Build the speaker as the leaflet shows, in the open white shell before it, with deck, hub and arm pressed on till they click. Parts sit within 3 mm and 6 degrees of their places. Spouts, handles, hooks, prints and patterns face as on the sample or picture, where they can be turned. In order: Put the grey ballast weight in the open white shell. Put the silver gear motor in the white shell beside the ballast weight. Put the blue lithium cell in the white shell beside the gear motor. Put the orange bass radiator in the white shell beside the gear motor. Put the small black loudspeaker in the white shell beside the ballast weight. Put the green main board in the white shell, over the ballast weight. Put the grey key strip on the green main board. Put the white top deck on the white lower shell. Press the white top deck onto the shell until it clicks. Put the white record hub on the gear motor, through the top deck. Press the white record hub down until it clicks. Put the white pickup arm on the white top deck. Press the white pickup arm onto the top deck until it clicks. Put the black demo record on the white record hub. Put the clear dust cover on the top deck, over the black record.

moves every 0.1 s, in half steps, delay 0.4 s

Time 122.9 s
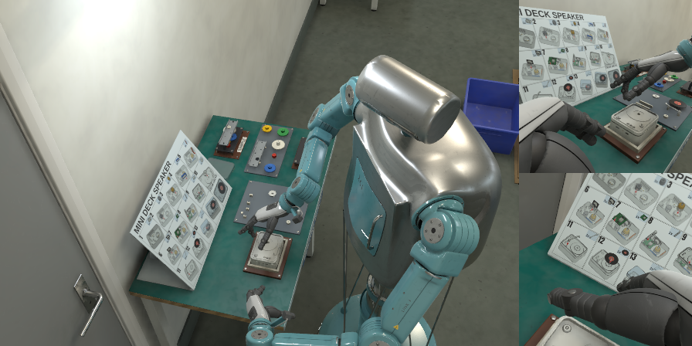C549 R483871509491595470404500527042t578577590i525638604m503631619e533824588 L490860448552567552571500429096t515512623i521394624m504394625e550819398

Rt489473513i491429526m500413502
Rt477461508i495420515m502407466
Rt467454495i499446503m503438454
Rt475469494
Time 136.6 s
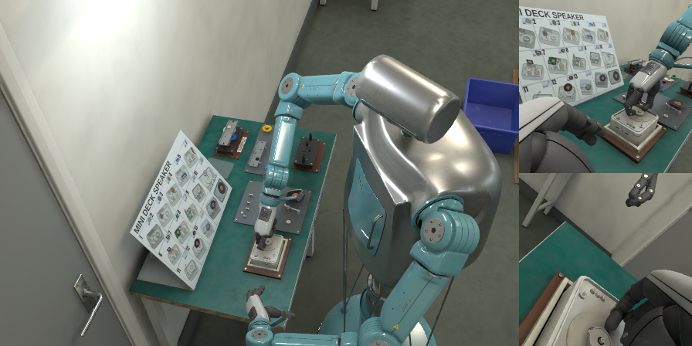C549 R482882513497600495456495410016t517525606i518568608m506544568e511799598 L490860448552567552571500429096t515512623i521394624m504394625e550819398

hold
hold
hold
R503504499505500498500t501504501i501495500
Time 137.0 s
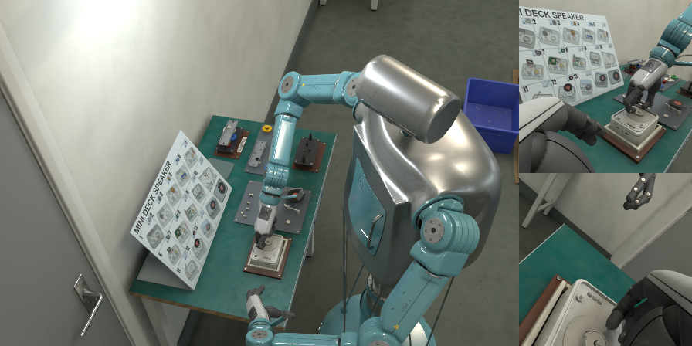C549 R482880513497600495456494410016t517525606i517569608m506544573e511799598 L490860448552567552571500429096t515512623i521394624m504394625e550819398

R504504499508498494500
R503502499t501504500i501495500
Ri500495500
Rt500502500
hold
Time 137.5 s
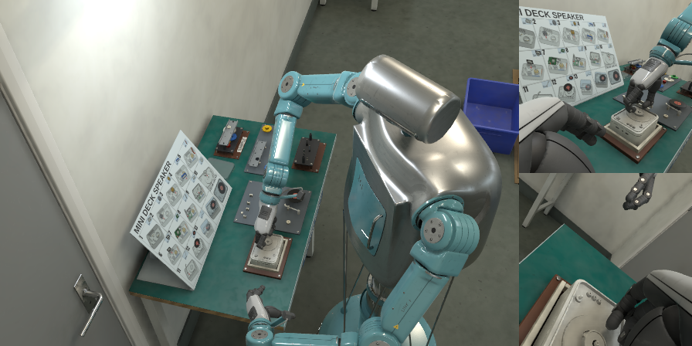C549 R483880513498600498456497410014t517527606i517567608m506543574e510798598 L490860448552567552571500429096t515512623i521394624m504394625e550819398

Rt500503500
Rt500501499i501497499
Rt500501500i500499500
Rt500503498i501496498
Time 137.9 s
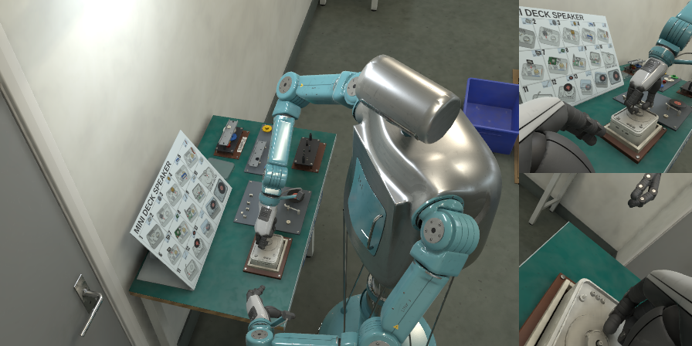C549 R483880513499600499457499410008t518530606i518562608m506543574e509798597 L490860448552567552571500429096t515512623i521394624m504394625e550819398

Rt501510496i502491495m500500497
Rt500501500i500501500m500500501
Ri499504502m500500501
hold
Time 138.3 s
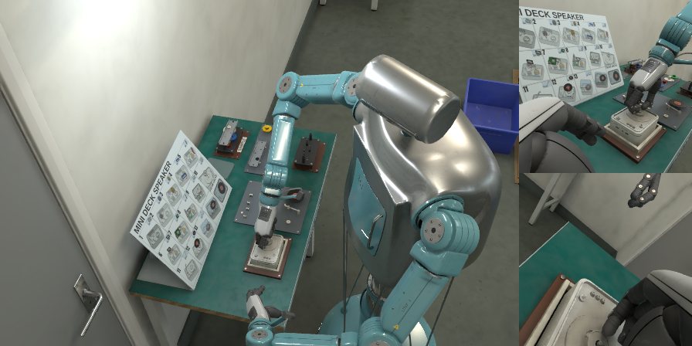C549 R483880513499600499457499410005t518532606i518560608m506543574e509798597 L490860448552567552571500429096t515512623i521394624m504394625e550819398

hold
R500504500503502499500
R502506501503506499500
R502510501
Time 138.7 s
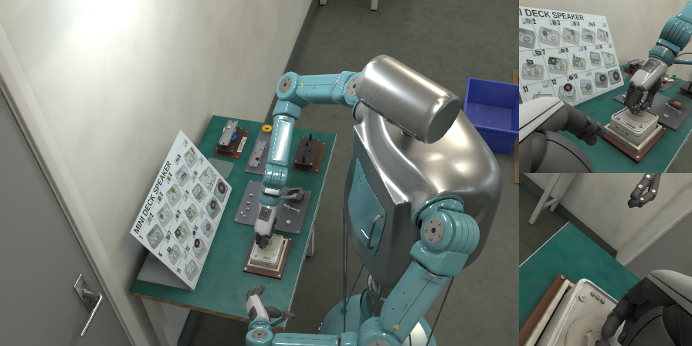C549 R483880513499600499457499410002t518534606i518560607m506543574e509798597 L490860448552567552571500429096t515512623i521394624m504394625e550819398

R501516503
R502520505
R502526507t500499501
R504532508
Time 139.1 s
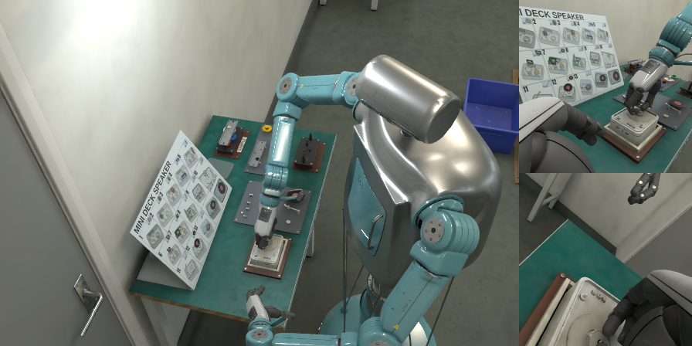C549 R483881513500600500455500411003t518534606i518560607m506543574e510799597 L490860448552567552571500429096t515512623i521394624m504394625e550819398

R505534510t500498503i499502503
R505534510i499502503
Rt501503501i500498501m500500498
Rt501507499i501494499m500500497
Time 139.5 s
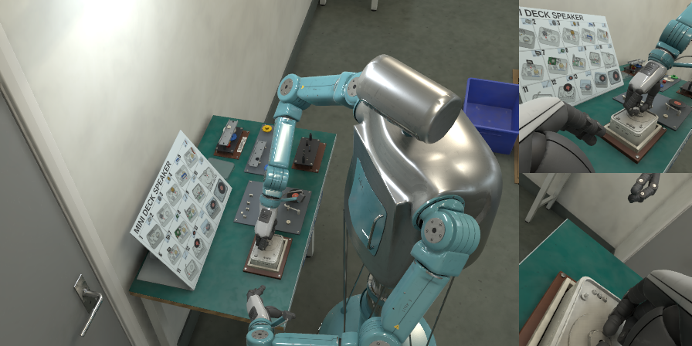C549 R483882513499600499455499411002t518535604i519560605m506543574e510800597 L490860448552567552571500429096t515512623i521394624m504394625e550818398

Rt502511497i502491497m500500497
R505530510i501491498m500500498
R505518510t502504501i500497501e497500497
R504504508t500495505i498505505m500500502
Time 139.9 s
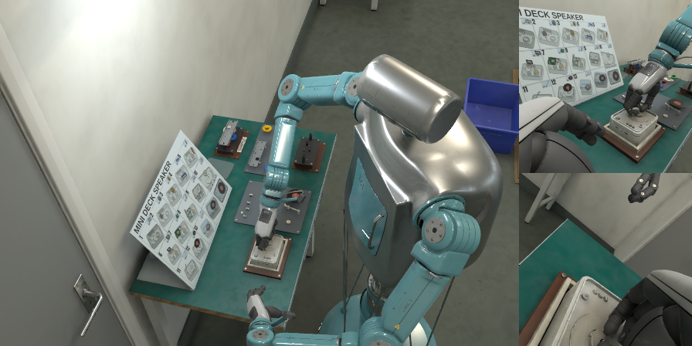C549 R483882513499600499455498411001t517535603i519560604m506543573e510800597 L490860448552567552571500429096t515512623i521394624m504394625e550819398

R502484505t500489505i498512506
R501464504t500487505i498513506
R499458502t500489503i498510503m500500502
R500466500t500495501i499503501
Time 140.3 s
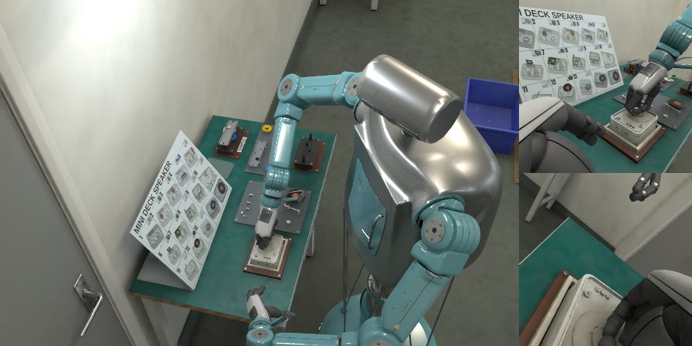C549 R484882513500600500455499411000t518540602i520554602m507543571e509799597 L490860448552567552571500429096t515512623i521394624m504394625e550819398

R500482500
Rt500500499
hold
hold
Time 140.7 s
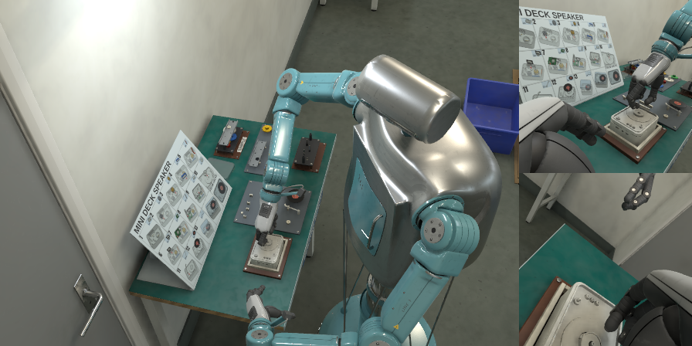C549 R484876514500600500454500411013t517527607i517567608m507543574e509796599 L490859448552567552571500429096t515512623i521394624m504394625e550819398

Rt500500501i500501501
Rt500495508i498507510
Rt501482516i497522516
Rt499469516i498529514
Rt500468509i500529505
Rt498477502i501518500
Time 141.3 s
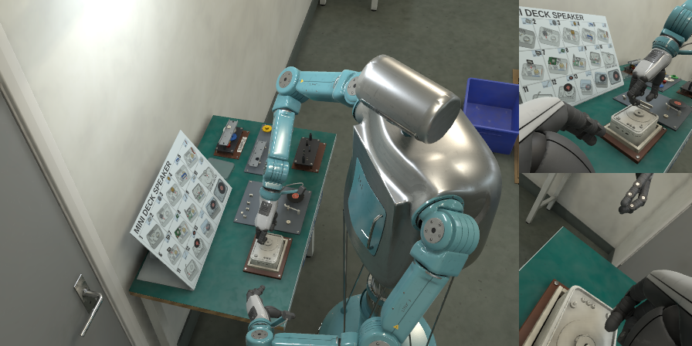C549 R484874514500600500455500411015t517526608i517569611m507543574e509795600 L490860448552567552571500429096t515512623i521394624m504394625e550819398

Rt498489499
hold
hold
R504490506498502495500t499508501i500495501
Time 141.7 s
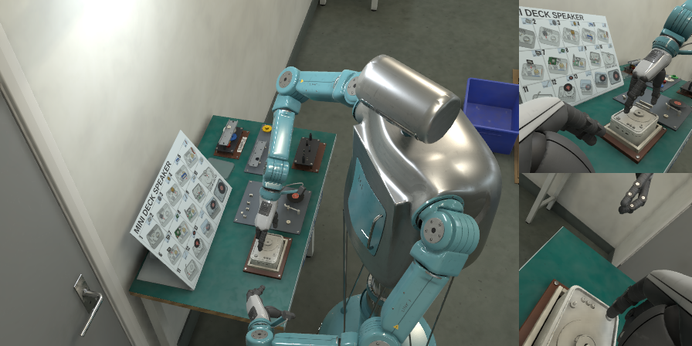C549 R484874514500600500455500411067t517492624i515603624m507543574e509795600 L490860448552567552571500429096t515512623i521394624m504394625e550819398

R510480514495502490500t500514502i500490502
R518486532491504484500t500516501i500489501
R529496549488506474500t500513500i500487500
R533500556484508469500t500510500i500488500
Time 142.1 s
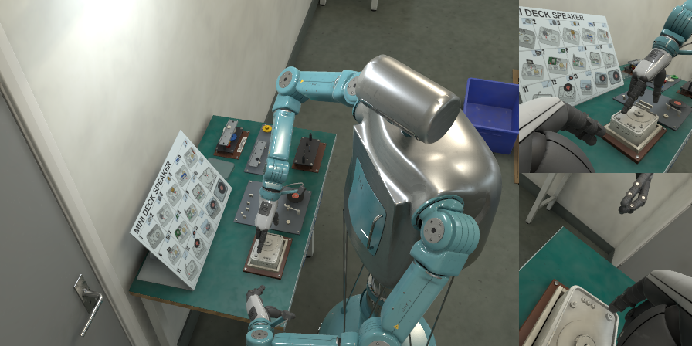C549 R484874514500600500454500411071t515488623i515606624m507543574e509795600 L490860448552567552571500429096t515512623i521394624m504394625e550819398

R533502556483508471500t500512500i500488500e511450529
R529502551484508473500t500515500i500487500e511460523
R523502544487508476500i500488500
R523502538488508479500t500509500i500488500
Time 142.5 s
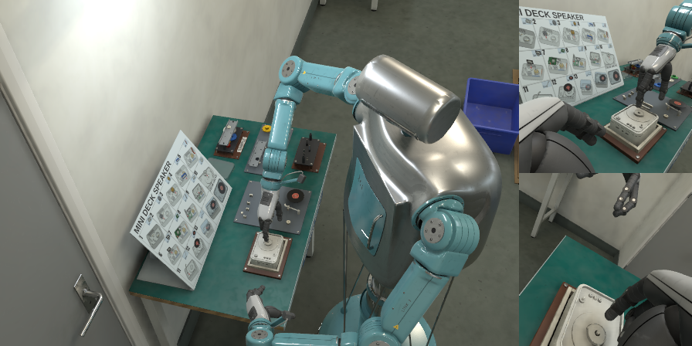C549 R490871523517598491451500413044t515507624i515588625m507543574e512786607 L490860448552567552571500429096t515512623i521394624m504394625e550819398

R529502544485508478500t500508500i500488500
R534502553482508472500t500499500i500497500
R536502560478508471500t501516496i502483496m500500498
R537502558477508470500t500502500i500497500m499500500
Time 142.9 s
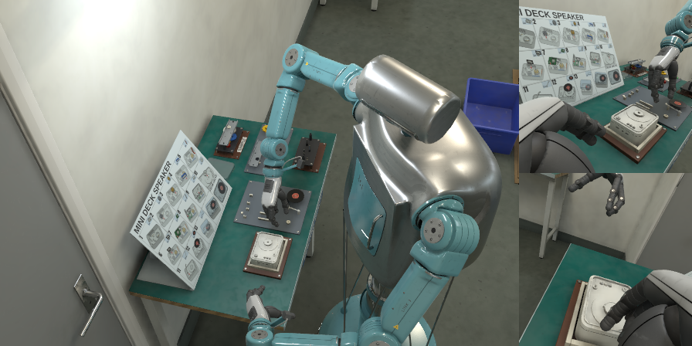C549 R496872532533592480446501416022t515521625i515574625m507543574e516781611 L490860448552567552571500429096t515512623i521394624m504394625e550819398

R531516551480508474500t500503500e530522506
R525536543482508479500t501507498i501494498m500500501e522540497
R520546528488506485500t500498501i500502501e514546490
R509544512t500506498i500493498e509542486
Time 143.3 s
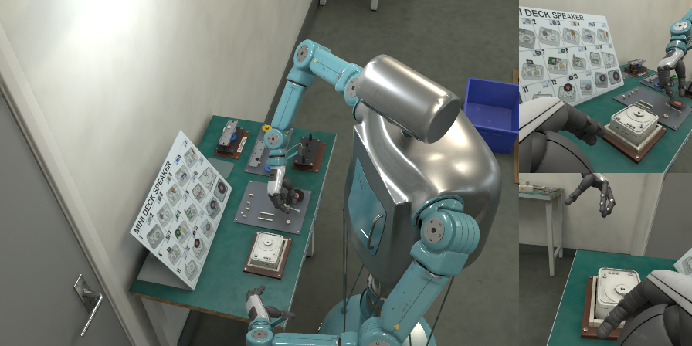C549 R503872543547582467441501419008t516529623i516562624m507543573e524781615 L490860448552567552571500429096t515512623i521394624m504394625e550819398

R502528501t499496502i499506502e506528489
R501512498
hold
R500500500t500498500
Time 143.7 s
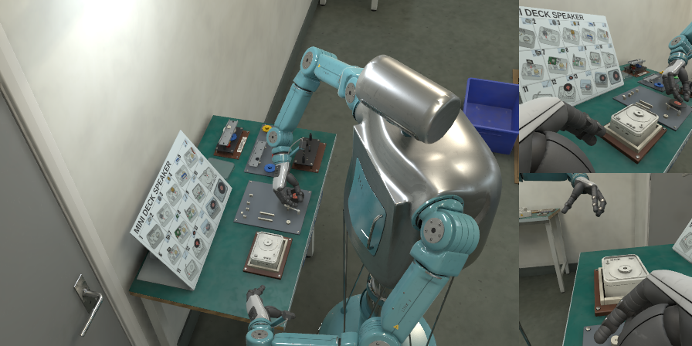C549 R508879550555570456437500422005t516532623i516561624m506543574e528788615 L490860448552567552571500429096t515512623i521394624m504394625e550819398

hold
R500508500
R500518500
R502524501
R500526500
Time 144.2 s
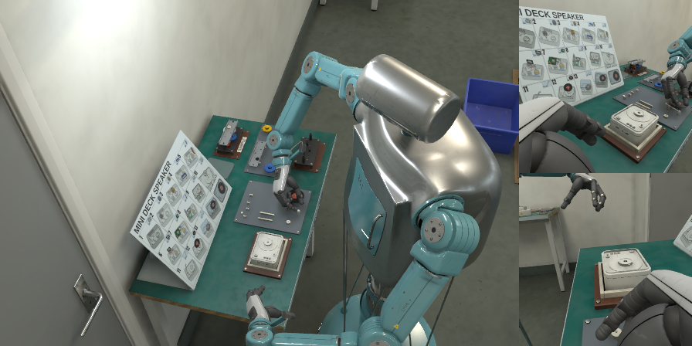C549 R508881550555571456438500422010t515529625i516565626m506543574e529792614 L490860448552567552571500429096t515512623i521394624m504394625e550818398

R500524500e508526490
R500518500e511522493
R502512501
hold
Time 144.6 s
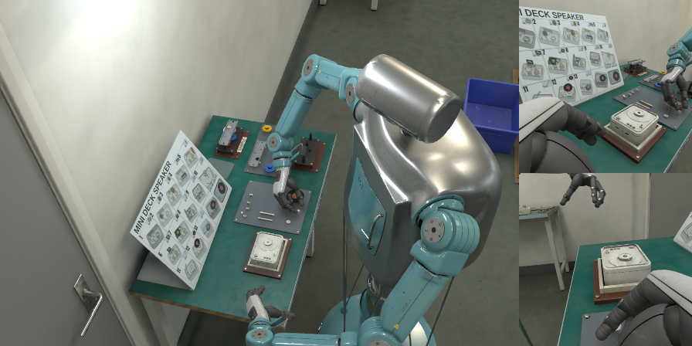C549 R508885550555571456438500422010t515529624i516565626m506543574e529795612 L490860448552567552571500429096t515512623i521394624m504394625e550818398

hold
Rt500501500i500498500
Rt500505500i500494500
hold
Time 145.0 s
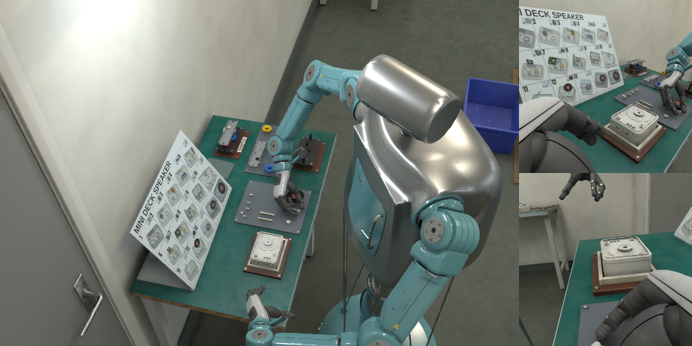C549 R508888550555571456438500422010t515529624i516565626m506543574e530799611 L490860448552567552571500429096t515512623i521394624m504394625e550818398

Rt500505500i500494500
Rt500504500i501494500
Rt500504500i501494500
Rt500504500i501495500
Rt500502500i500499499
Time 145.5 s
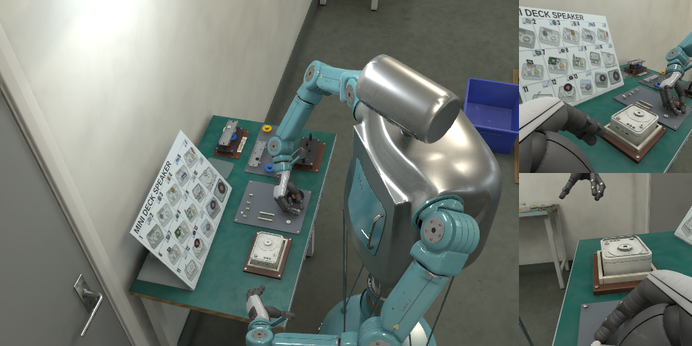C549 R508888550555571456438500422004t515533624i516560626m506543574e530798611 L490860448552567552571500429096t515512623i521394624m504394625e550818398

Rt500503499i501493498
Rt501507497i502489496m500500497
hold
Rt501508498m500500497
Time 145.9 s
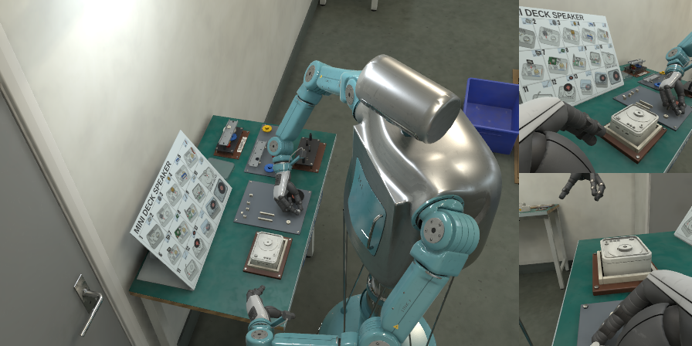C549 R508888550555571456438500422000t515536625i516556627m506543574e530798611 L490860448552567552571500429096t515512623i521394624m504394625e550818398

Rm500500497
Rm500500497
Rm500500497
hold
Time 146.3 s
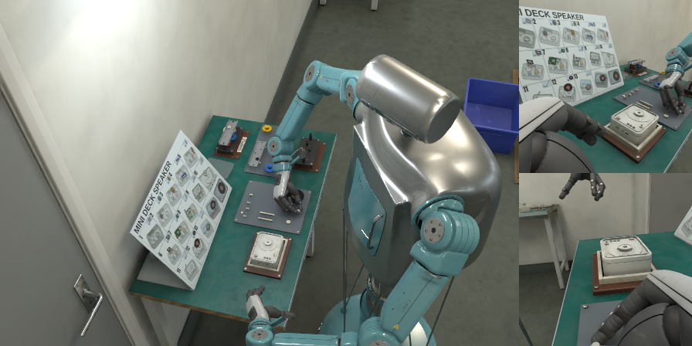C549 R508888550555571456438500422000t515536624i517555626m506543572e530798611 L490860448552567552571500429096t515512623i521394624m504394625e550818398

R500496500m500500497
R500490500
R500484500
R500478500m500500497e509488510
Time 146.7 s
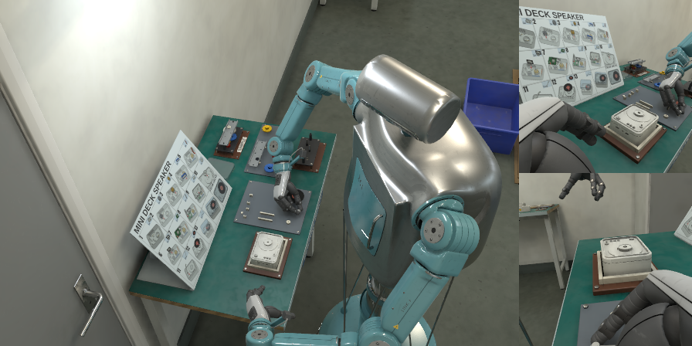C549 R508888550555571456438500422000t515536624i517555626m506543569e530798611 L490860448552567552571500429096t515512623i521394624m504394625e550818398

R500484500
hold
R500498500t502508497m500501499
hold
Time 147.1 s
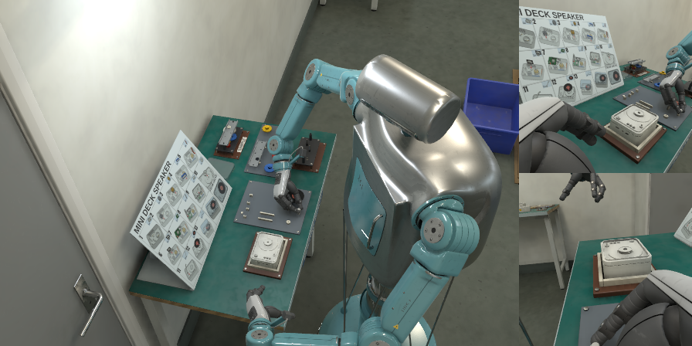C549 R508886550555571456438500422000t515536625i517555626m507543566e531796612 L490860448552567552571500429096t515512623i521394624m504394625e550818398

hold
R494498487
R487492472e499510496
R476484447498498499500
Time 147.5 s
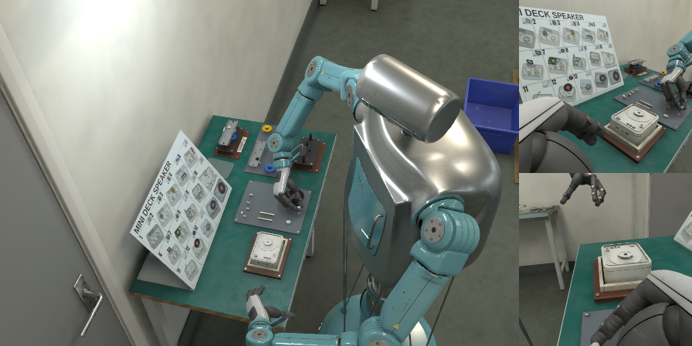C549 R508884550555571456438500422000t515536624i517555626m507544563e532796613 L490860448552567552571500429096t515512623i521394624m504394625e550818398

R467476425
R460470409
R458470404498500499500
R456470402496500501500
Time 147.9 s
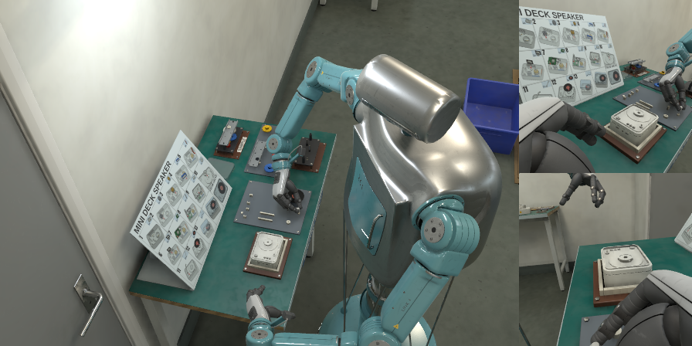C549 R507883547555571456438500422000t516536624i517555626m507545563e531797612 L490860448552567552571500429096t515512623i521394624m504394625e550818398

R458470402
R458470402498500499500
R458470404498498499500e446514449
R465490424e456516450
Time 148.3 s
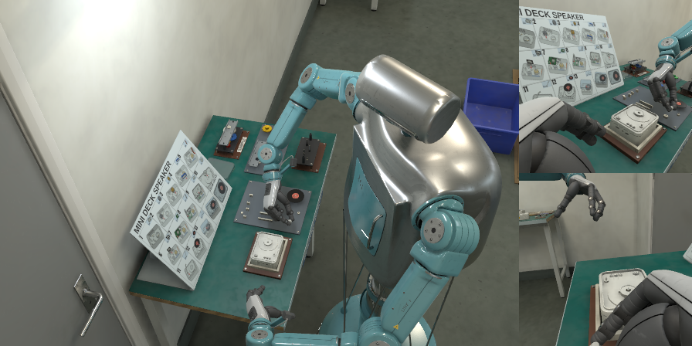C549 R499878529556570456438500421000t516536624i517555626m507545563e526800608 L490860448552567552571500429096t515512623i521394624m504394625e550819398

R478516450498500499500e477524456
R490528475e494524468
R496522492
R500512500
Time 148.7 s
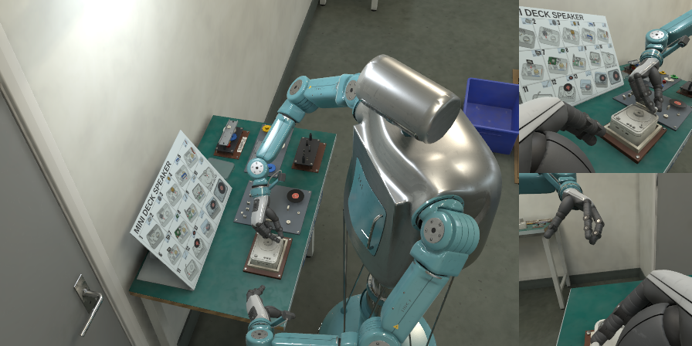C549 R490871508557569455439498421000t516536624i517555626m507545563e516805598 L490860448552567552571500429096t515512623i521394624m504394625e550819398

hold
hold
R500504500501502503500
R500508500502502505500
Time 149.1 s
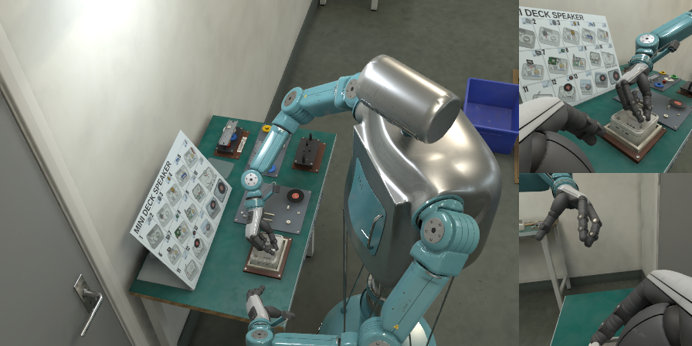C549 R487875501557568454439498421000t516536624i517555626m507545563e513809591 L490860448552567552571500429096t515512623i521394624m504394625e550819398

R500510500
R502510501
hold
hold
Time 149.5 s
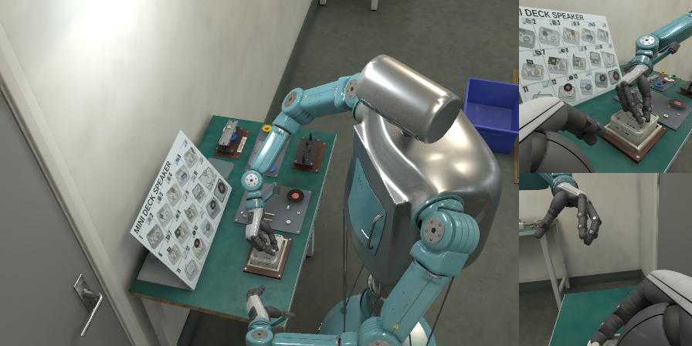C549 R487876502557568454439498421000t516536624i517555626m507545563e513809591 L490860448552567552571500429096t515512623i521394624m504394625e550819398

hold
hold
hold
hold
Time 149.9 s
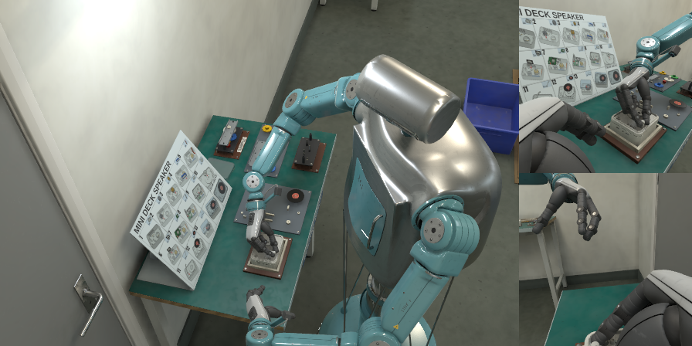C549 R487878502555570454439497421000t517536624i517555626m507545563e513810590 L490860448552567552571500429096t515512623i521394624m504394625e550819398

hold
hold
Rt500504499i500496499
Rt500499500i500501500
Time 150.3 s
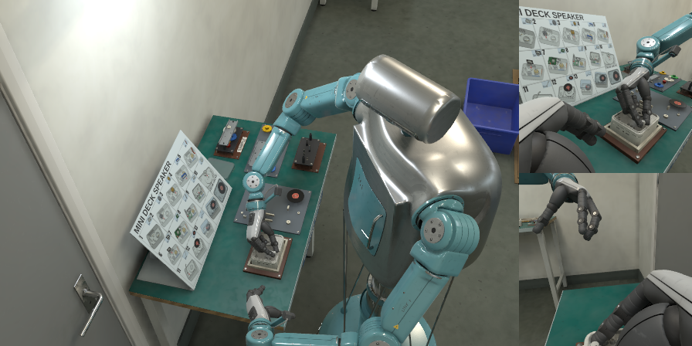C549 R487878502555570454439497421000t517536624i517555626m507545563e513810590 L490860448552567552571500429096t515512623i521394624m504394625e550819398

hold
Rt500498500i500501500
Rt500497500i500502500
Rt500496500i500503500
